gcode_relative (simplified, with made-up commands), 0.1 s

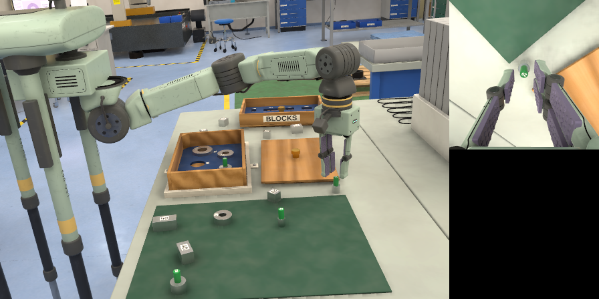R 801 -231 913, 0 0 -100, -76 64 0, 27. Base. Camera 604 -1160 1357, -5 92 -38, 100 3 -8

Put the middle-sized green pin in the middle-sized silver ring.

G91 G1 X0.3 Y0.0 Z-5.7
